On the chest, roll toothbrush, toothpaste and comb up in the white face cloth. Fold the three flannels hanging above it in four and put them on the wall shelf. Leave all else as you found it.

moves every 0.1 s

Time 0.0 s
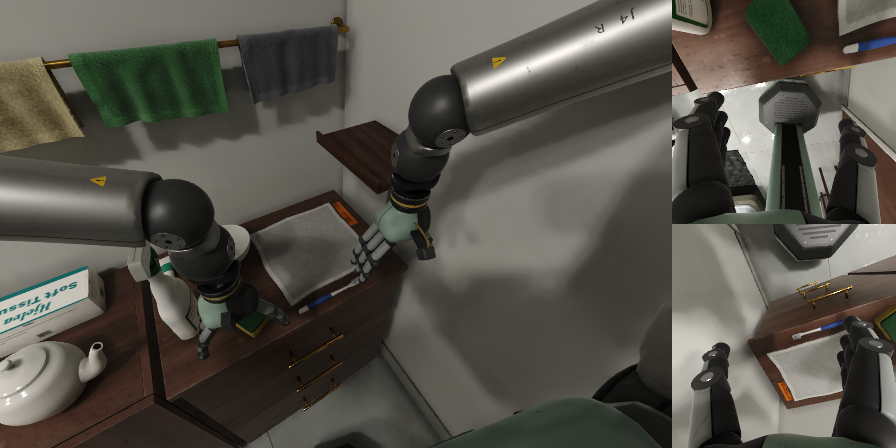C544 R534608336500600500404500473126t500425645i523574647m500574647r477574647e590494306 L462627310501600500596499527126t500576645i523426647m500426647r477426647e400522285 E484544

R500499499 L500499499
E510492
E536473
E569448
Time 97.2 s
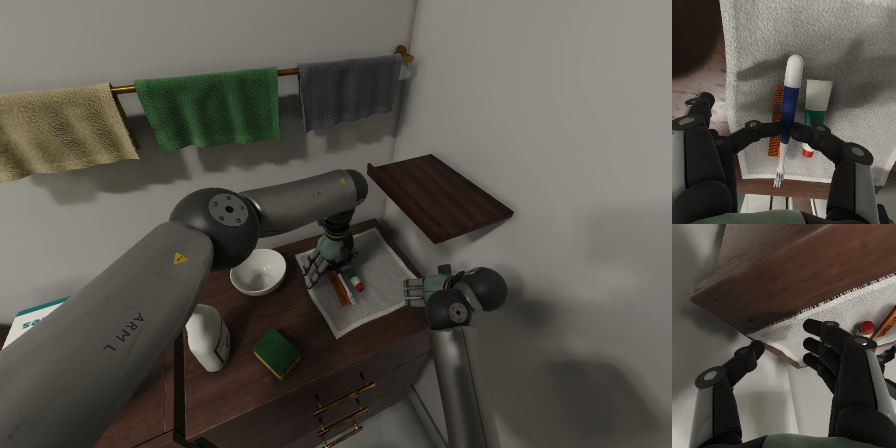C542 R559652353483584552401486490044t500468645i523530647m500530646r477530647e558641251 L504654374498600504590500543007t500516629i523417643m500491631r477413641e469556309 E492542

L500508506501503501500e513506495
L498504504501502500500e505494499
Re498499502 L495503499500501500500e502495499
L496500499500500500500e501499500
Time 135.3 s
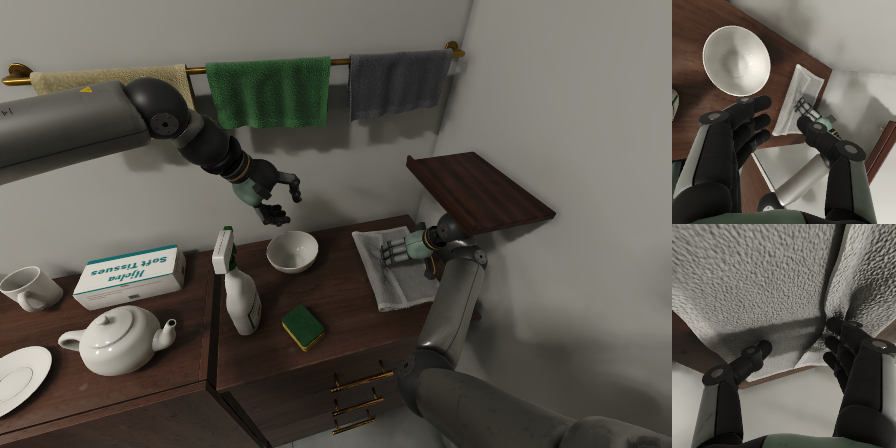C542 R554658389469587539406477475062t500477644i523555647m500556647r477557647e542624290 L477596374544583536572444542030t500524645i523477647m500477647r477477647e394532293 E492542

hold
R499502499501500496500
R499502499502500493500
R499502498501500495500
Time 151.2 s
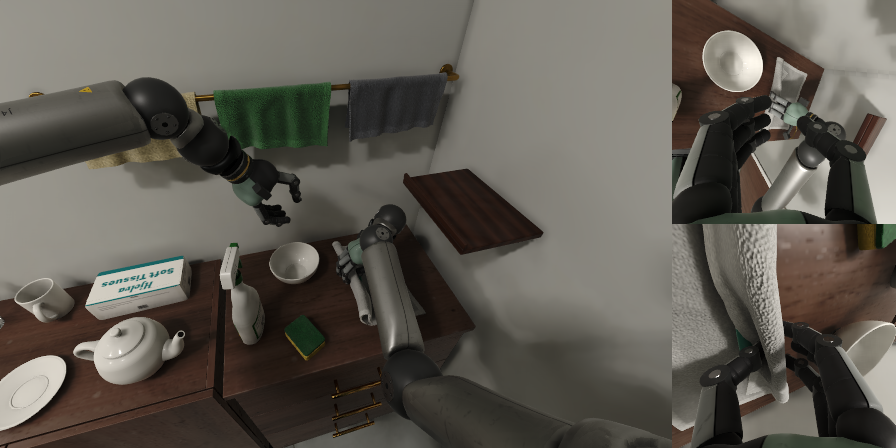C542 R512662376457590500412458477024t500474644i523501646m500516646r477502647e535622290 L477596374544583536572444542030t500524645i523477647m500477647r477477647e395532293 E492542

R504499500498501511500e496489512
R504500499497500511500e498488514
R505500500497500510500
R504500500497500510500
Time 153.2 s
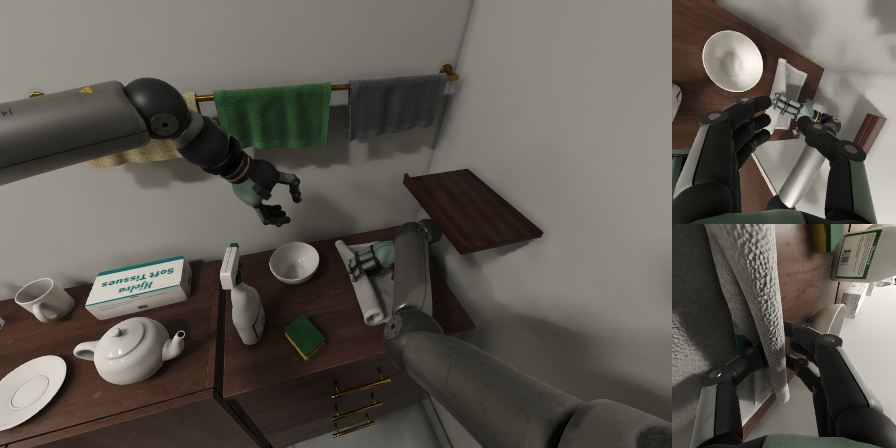C542 R519662378421561492441421484022t500475644i523501647m500515646r477502647e537612302 L477596374544583536572444542030t500524645i523477647m500477647r477477647e394532293 E492542

R509500501
R509501501
R509502501
R508503501
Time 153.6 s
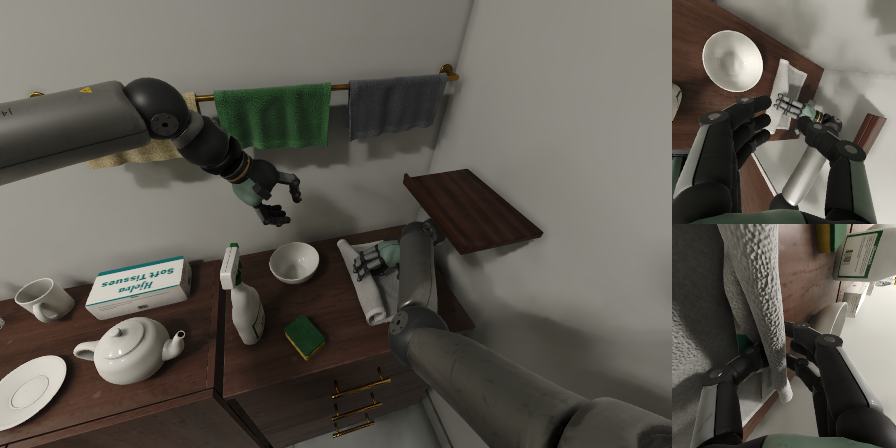C542 R523663379421561492441421484021t500476644i523502647m500515646r477503647e539611303 L477596374544583536572444542030t500524645i523477647m500477647r477477647e395532293 E492542

R505505500i500495498
R504507500
R503507499r500493497
R502507499m500499500
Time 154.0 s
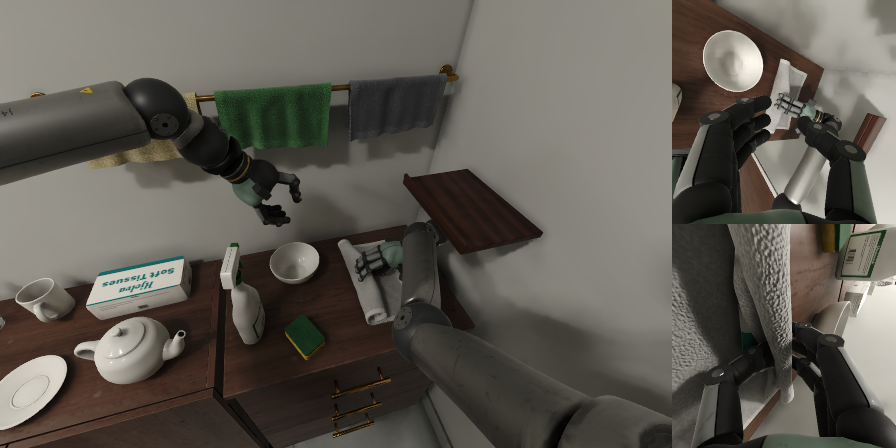C542 R524664380421561492441421483017t500480643i523505648m500515646r477506649e541611305 L477596374544582536572444542030t500524645i523477647m500477647r477477647e395532294 E492542

hold
Rt500500501
hold
Rr500490496
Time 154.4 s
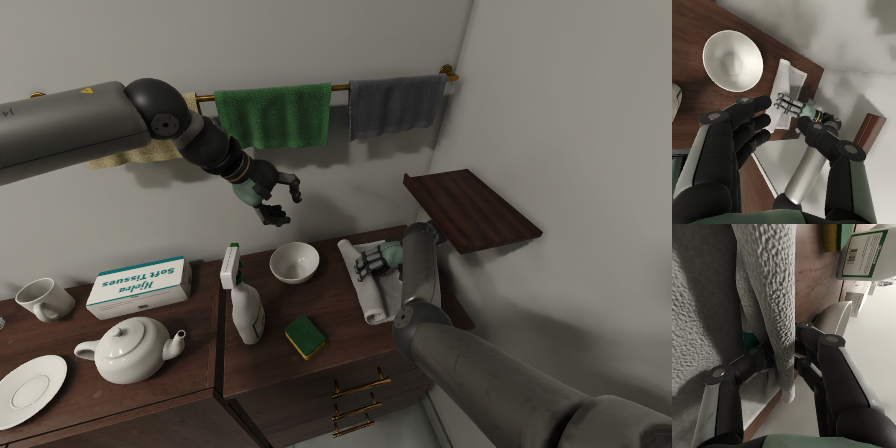C542 R524665380421561492441421483015t500482642i523507649m500514646r477507649e541610305 L477596375544582536572444542030t500524645i523477647m500477647r477477647e395532294 E492542

Rt500500501m500499500
hold
R501503498
R501500498
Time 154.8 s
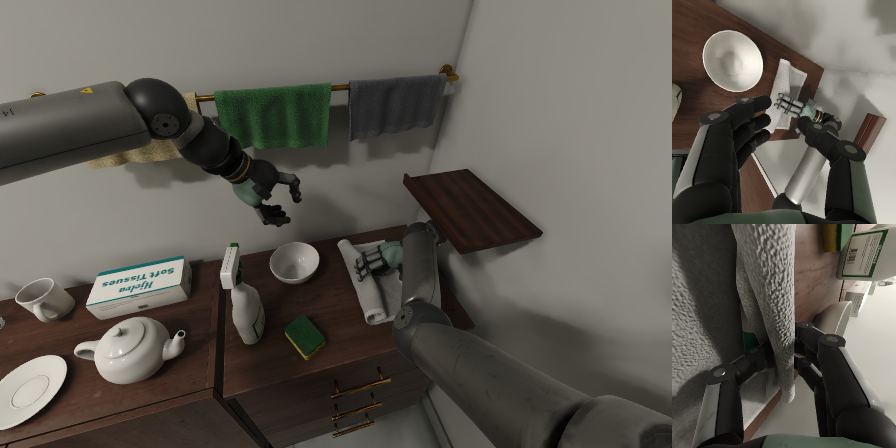C542 R524665380421561492441421483014t500482643i523507649m500513646r477507649e541610305 L477596375544583536572444542030t500524645i523477647m500477647r477477647e395532294 E492542

R501497498i500490496
R502494498t500501500
R503493499
R504493500
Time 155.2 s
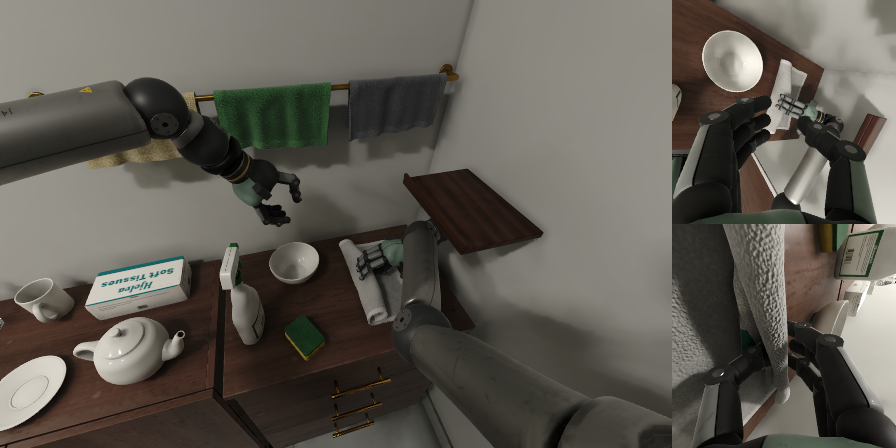C542 R525662380421561492441421484018t500478644i523504648m500513646r477504648e540611304 L477596374544583536572444542030t500524645i523477647m500477647r477477647e395532293 E492542

R507495501
R509498502
R509500503
R509501503
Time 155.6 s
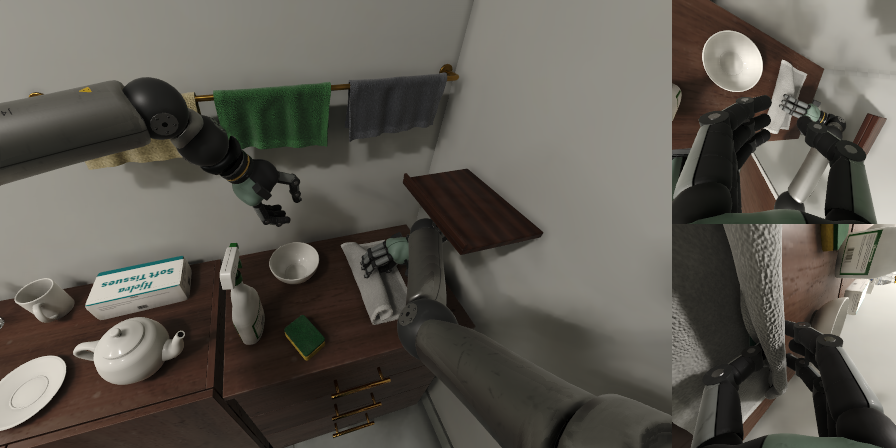C542 R528662381421561492441421484018t500477644i523503648m500513646r477504648e543610306 L477596374544583536572444542030t500524645i523477647m500477647r477477647e394532293 E492542

R508502503
R508503502
R505505500
R503507499
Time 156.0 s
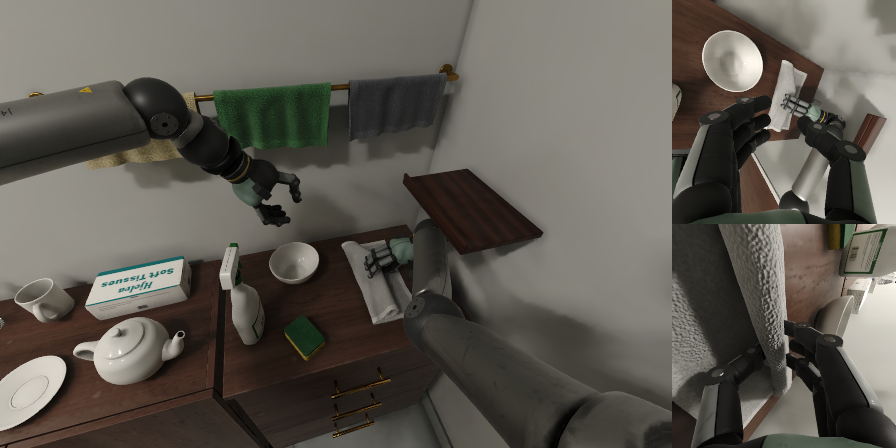C542 R531664382421561492441421484018t500477644i523503648m500513646r477504648e546608308 L477596374544583536572444542030t500524645i523477647m500477647r477477647e394532293 E492542

R501506500
R500505499
hold
hold
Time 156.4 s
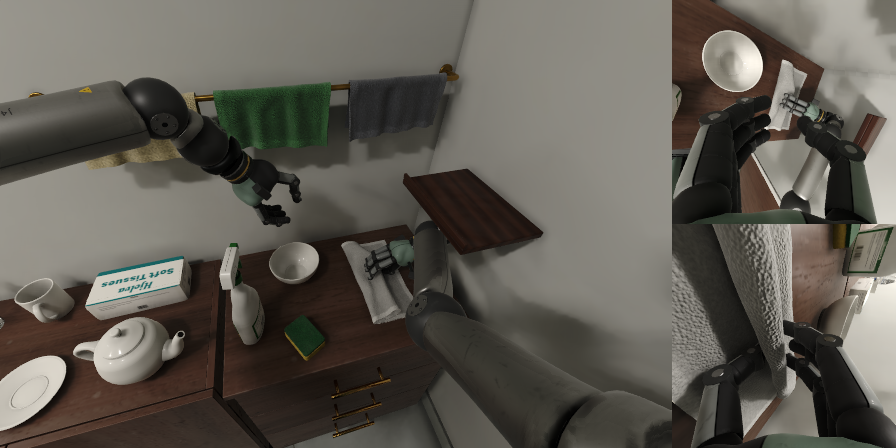C542 R531666383421561492441421484018t500477644i523503648m500513646r477504648e546608308 L477596374544583536572444542030t500524645i523477647m500477647r477477647e394532293 E492542

hold
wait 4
R499499498
R497499498
R495499497
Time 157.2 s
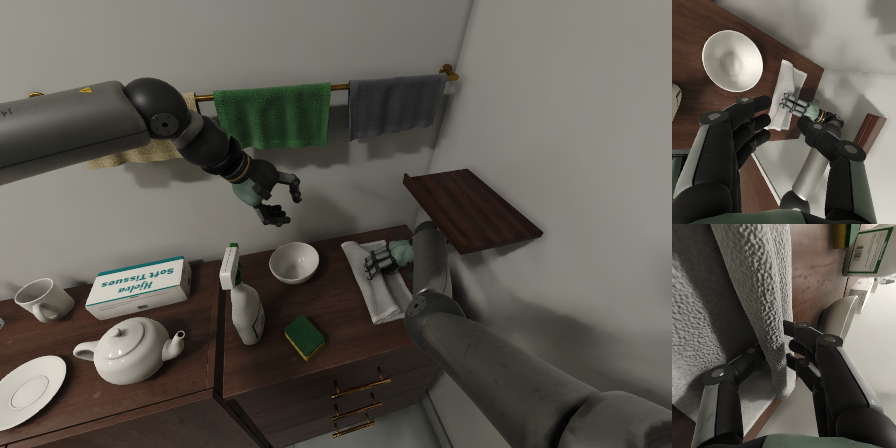C542 R531666383421561492441421484018t500477644i523503648m500513646r477504648e546608308 L477596374544583536572444542030t500524645i523477647m500477647r477477647e394532293 E492542

R493500497
R492500497
R492499496
R492499496
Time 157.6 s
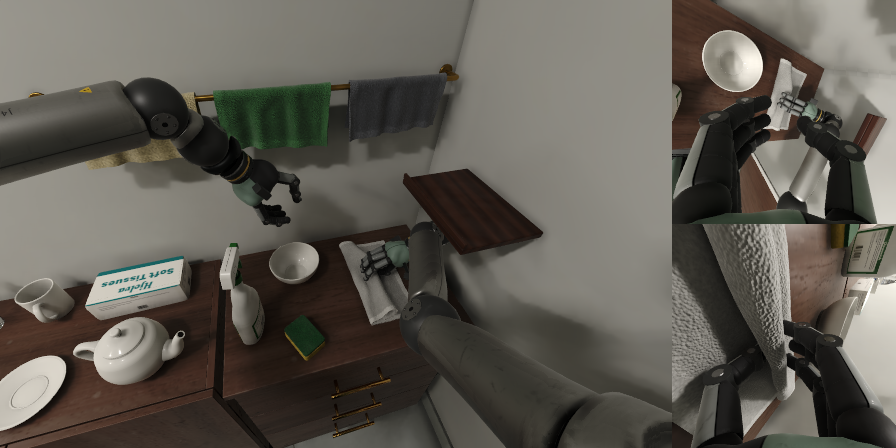C542 R527666382421561492441421484018t500477644i523503648m500513646r477504648e543609307 L477596374544583536572444542030t500524645i523477647m500477647r477477647e394532293 E492542

R492500496
R493500497
R493499497
R492499496
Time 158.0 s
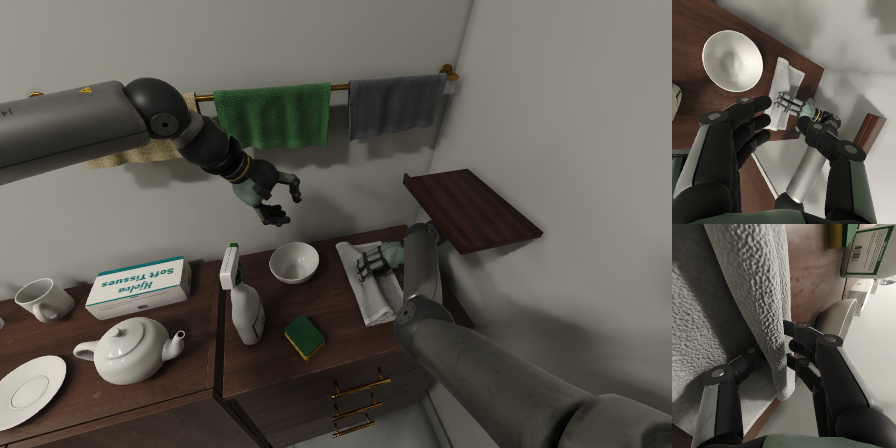C542 R524666381421561492441421484018t500477644i523503648m500513646r477504648e541610306 L477596374544583536572444542030t500524645i523477647m500477647r477477647e394532293 E492542

R492499496
R493499497
R492500497
R492500496
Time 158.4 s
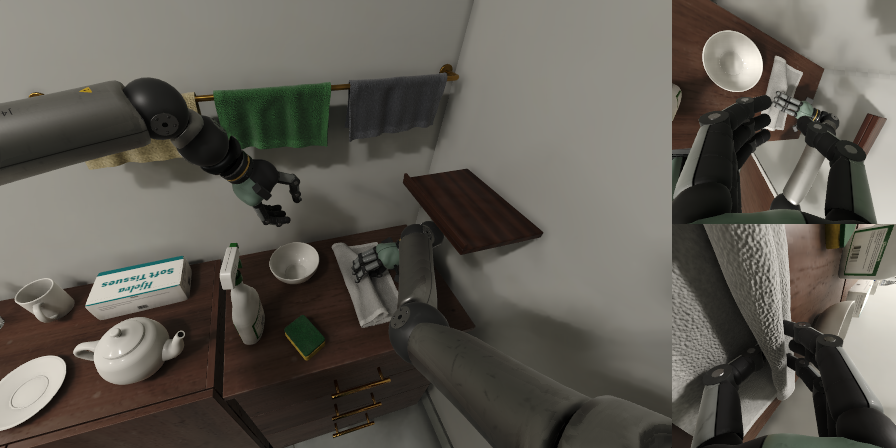C542 R521666380421561492441421484018t500477644i523503648m500513646r477504648e539610304 L477596374544583536572444542030t500524645i523477647m500477647r477477647e394532293 E492542

R493499496
R495499497
R496499498
hold
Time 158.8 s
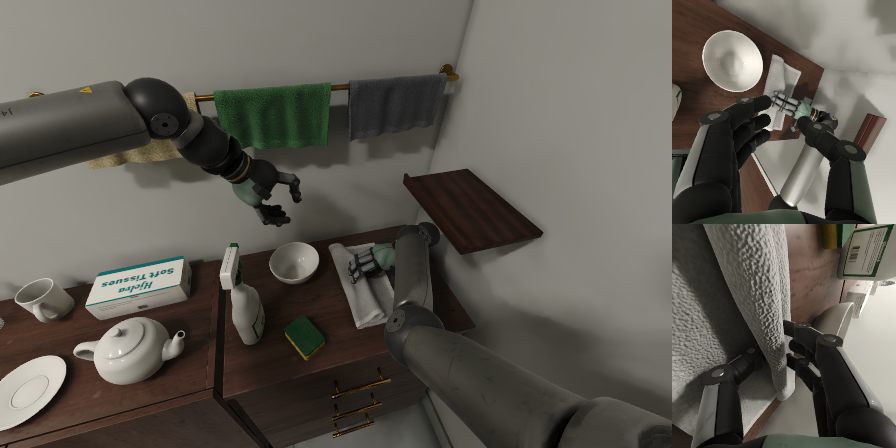C542 R518666379421561492441421484018t500477644i523503648m500513646r477504648e537610303 L477596374544583536572444542030t500524645i523477647m500477647r477477647e394532293 E492542

hold
hold
hold
R500498498500500498500
R500497498501500495500
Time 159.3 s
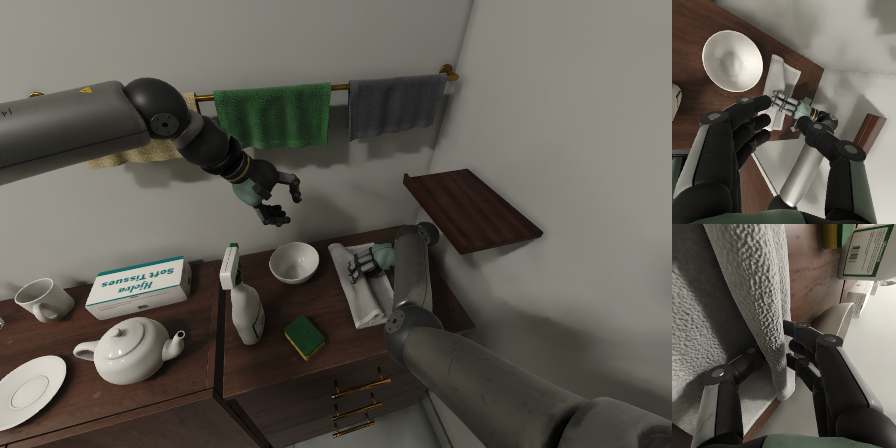C542 R518666379422562492440422484018t500477644i523503648m500513646r477504648e536611303 L477596374544583536572444542030t500524645i523477647m500477647r477477647e394532293 E492542

R499495498502500492500
R499494498503500490500
R499495498503500489500
R499495498503500488500
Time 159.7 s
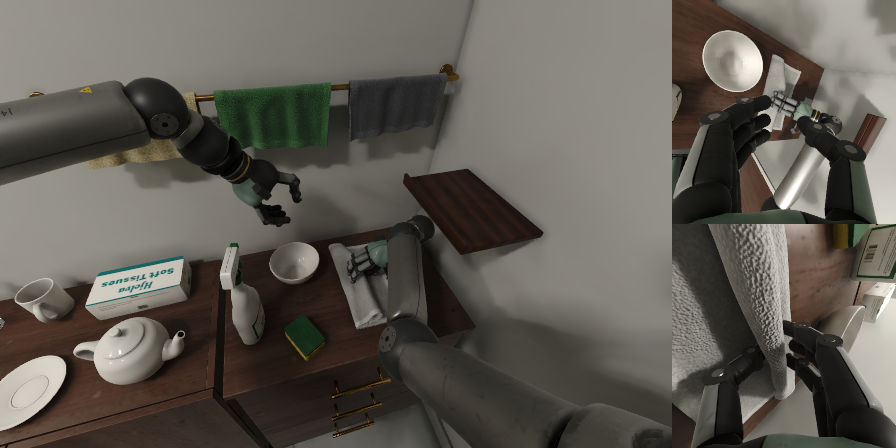C542 R518665379430571494431430481018t500477644i523503648m500513646r477504648e534614298 L477596374544583536572444542030t500524645i523477647m500477647r477477647e395532293 E492542

R498496498503500488500
R498497497503500489500
R498497498504500489500
R497497498504500488500
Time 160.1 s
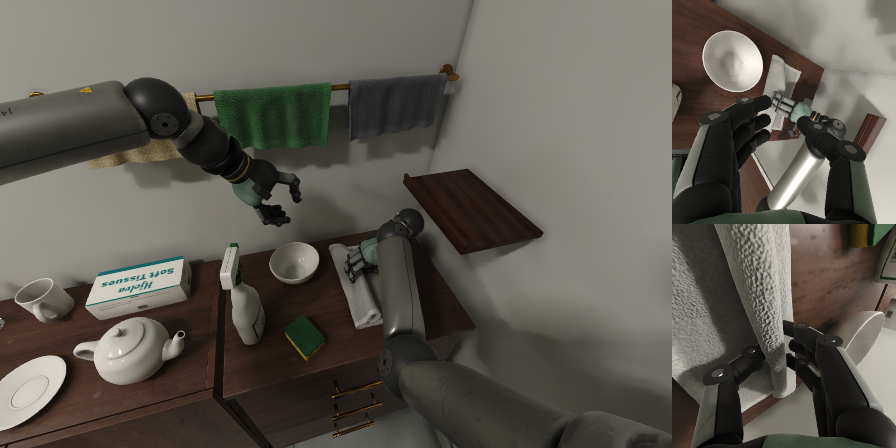C542 R517664378444583497419445478018t500477644i523503648m500513646r477503648e534619293 L477596374544583536572444542030t500524645i523477647m500477647r477477647e395532293 E492542

R496498497503500488500
R496498497503500489500
R497498498503500489500
R497499498503500488500
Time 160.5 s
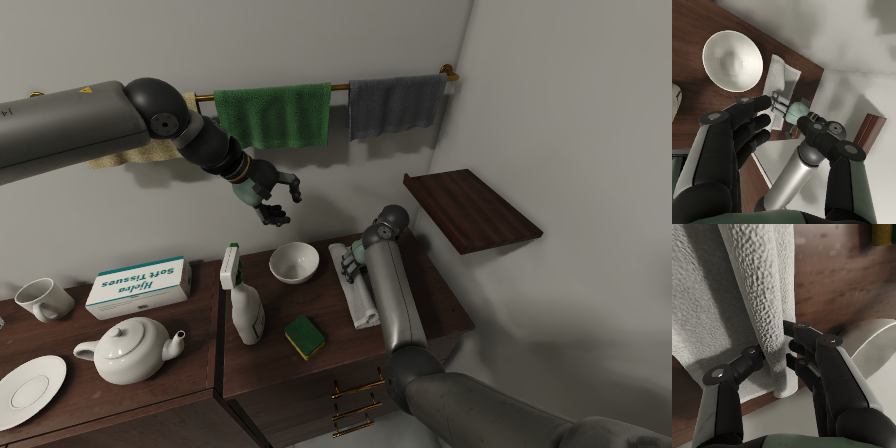C542 R515664378462593502410464476019t500477644i523503648m500513646r477503648e537622290 L477596374544583536572444542030t500524645i523477647m500477647r477477647e395532293 E492542

R496498498503500488500
R496499497503500489500
R497499497503500489500
R497499498503500489500
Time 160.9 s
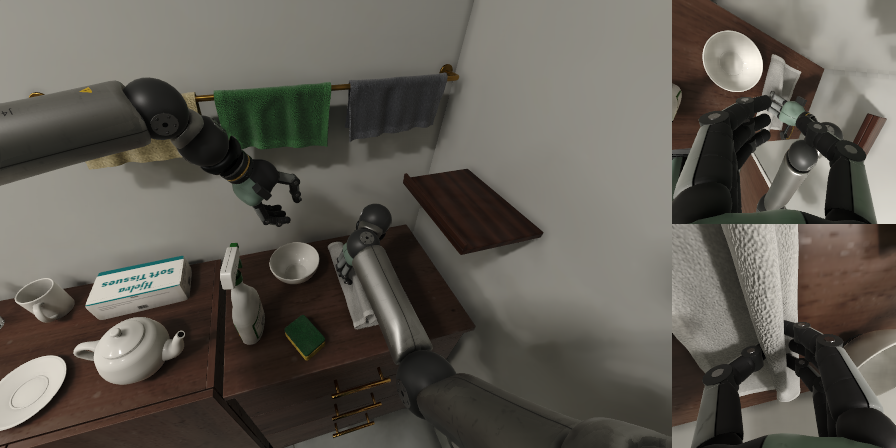C542 R514664377480598507405482475019t500477644i523503648m500513646r477503648e543624290 L477596374544583536572444542030t500524645i523477647m500477647r477477647e395532293 E492542

R497500498504500489500
R496501498503500489500
R496501497503500489500
R497501498503500488500
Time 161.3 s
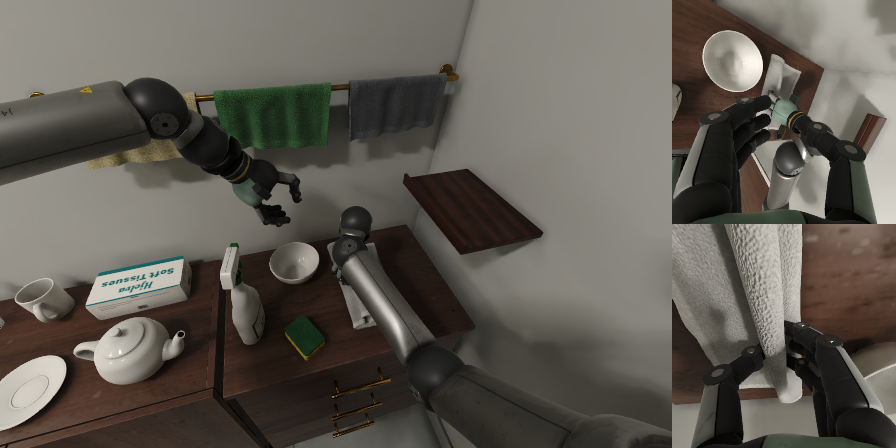C542 R512665377497599512403500474019t500477644i523503647m500513646r477503648e548624292 L477596374544583536572444542030t500524645i523477647m500477647r477477647e395532293 E492542

R497501498503500489500
R496502497503500490500
R497502498502500491500
R499501498502500494500
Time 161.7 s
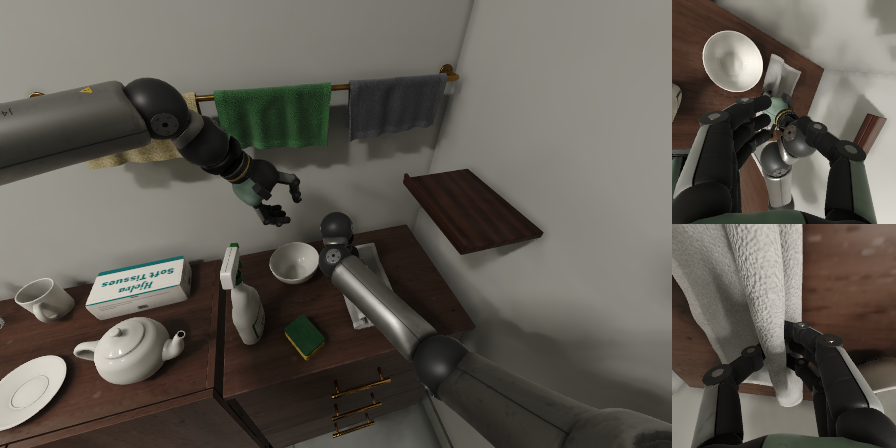C542 R511666376514598516405517475019t500477645i523503647m500513646r477503648e550621296 L477596374544583536572444542030t500524645i523477647m500477647r477477647e395532293 E492542

R500500499501500497500
hold
hold
hold
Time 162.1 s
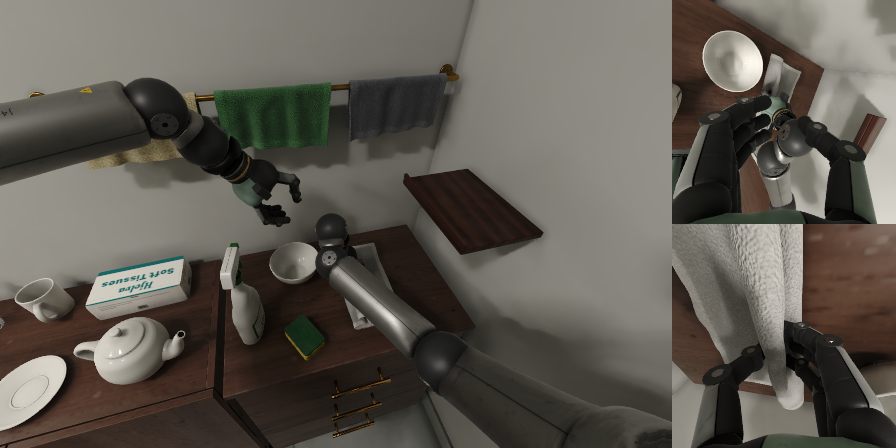C542 R511666376516597516405520475019t500477645i523503647m500513646r477503648e550621296 L477596374544583536572444542030t500524645i523477647m500477647r477477647e395532293 E492542

hold
hold
hold
Rt500502499i500503499m500504500r500503499
Rt500494500i500516500m500513501r500515500
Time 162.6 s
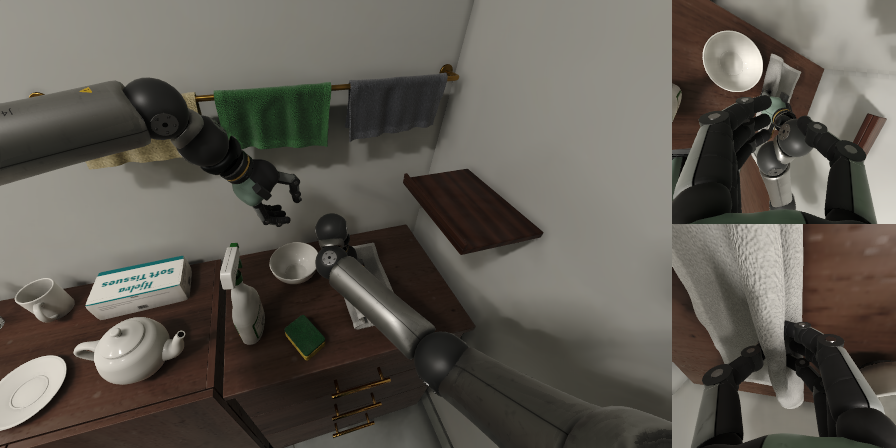C542 R511666376516597516405520475021t500476644i523505647m500515646r477505647e550621296 L477596374544583536572444542030t500524645i523477647m500477647r477477647e395532293 E492542

Rt500489500i500528500m500519501r500528499
Rt500489501i500525500
Ri500520499r500517499
Ri500509499
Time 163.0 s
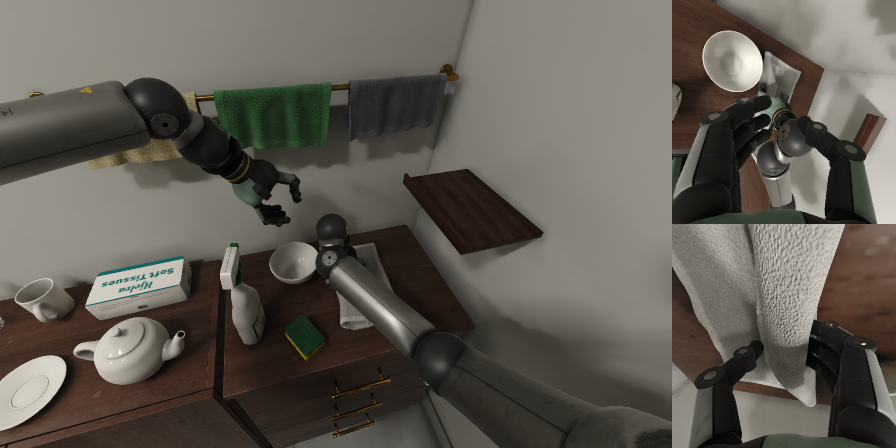C542 R511666376516597516405520475048t500466645i523532647m500532647r477531647e550621296 L477596374544583536572444542030t500524645i523477647m500477647r477477647e395532293 E492542

Ri500503500
hold
hold
hold
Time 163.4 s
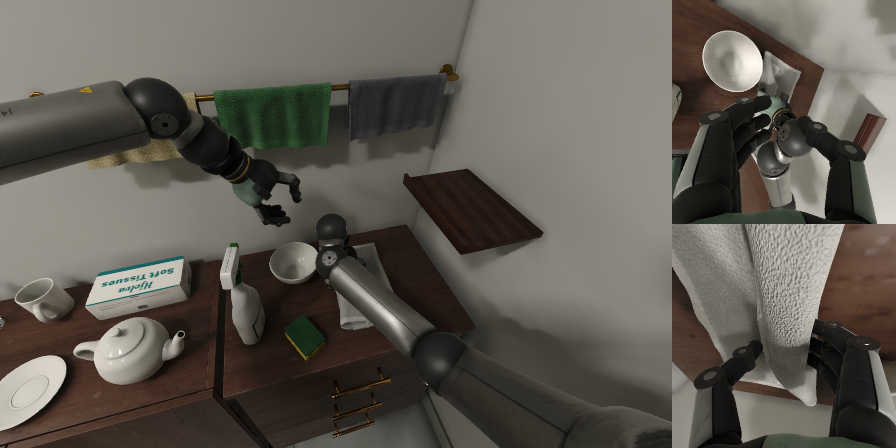C542 R511666376516597516405520475050t500465645i523533647m500533647r477533646e550621296 L477596374544583536572444542030t500524645i523477647m500477647r477477647e395532293 E492542

hold
hold
hold
hold
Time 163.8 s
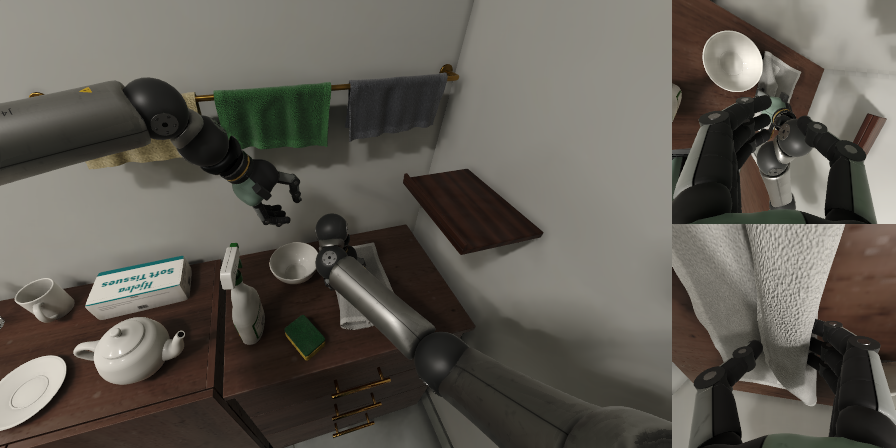C542 R511666376516597516405520475050t500465645i523533647m500533647r477533646e550621296 L477596374544583536572444542030t500524645i523477647m500477647r477477647e395532293 E492542

hold
hold
R501496499
R501493499
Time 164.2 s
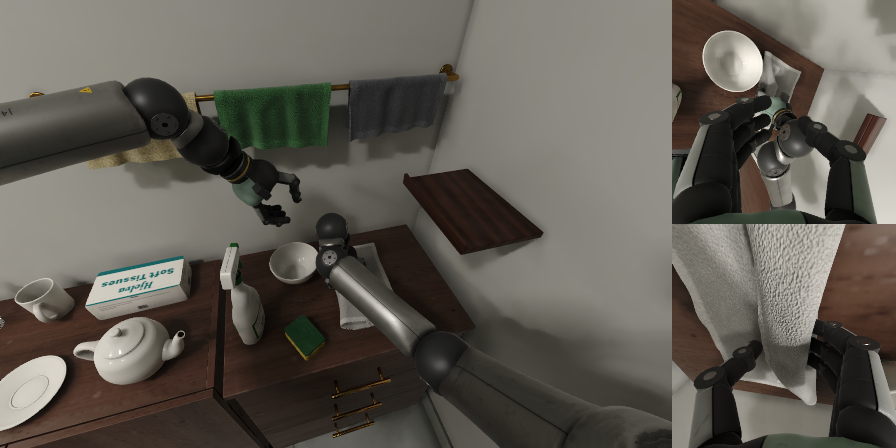C542 R511665376516597516405520475050t500465645i523533647m500533647r477533646e551621296 L477596374544583536572444542030t500524645i523477647m500477647r477477647e395532293 E492542

R501489499501500500500
R502487498501500501500
R502486499
R502485500501500502500
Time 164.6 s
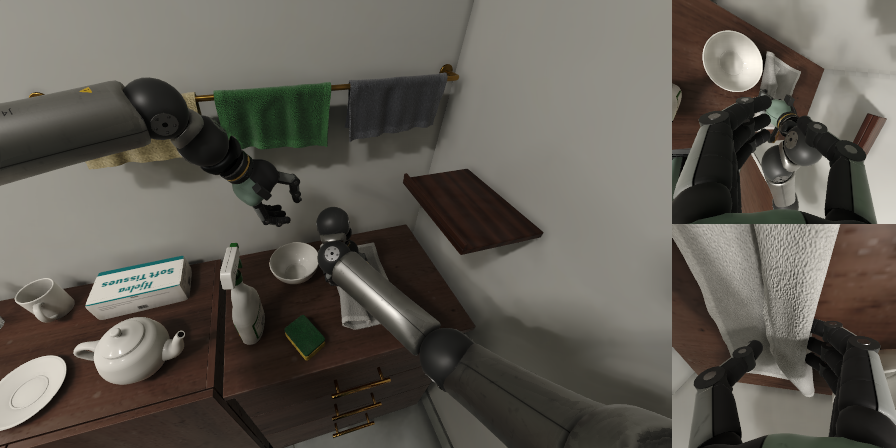C542 R511660376515597517405519475050t500465645i523533647m500533647r477533646e553620298 L477596374544583536572444542030t500524645i523477647m500477647r477477647e395532293 E492542

R504485500501499502500e503496506
R506485500501499502500
R507486501501500502500
R508487501501500503500
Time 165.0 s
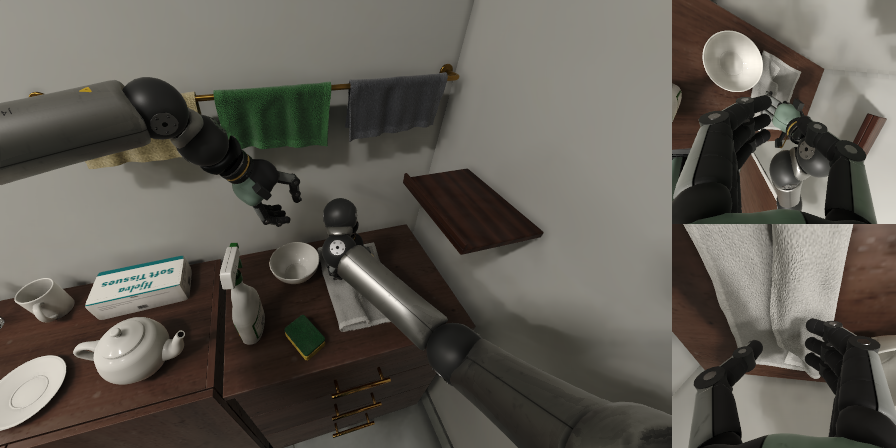C542 R513654377512597519405517474050t500465645i523533647m500533647r477533646e556619299 L477596374544583536572444542030t500524645i523477647m500477647r477477647e395532293 E492542

R510490501501500503500
R513493501501500503500
R514496502501500503500
R515499503501500503500
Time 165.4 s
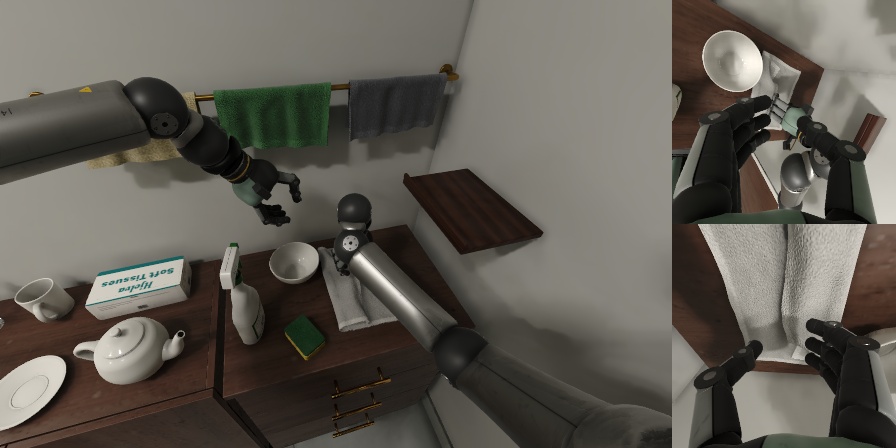C542 R518651378507598521404512475050t500465645i523533647m500533647r477533646e559620298 L477596374544583536572444542030t500524645i523477647m500477647r477477647e394532293 E492542

R515501503502500503500
R514501503502500502500
R513502503501500502500
R513503503501500502500
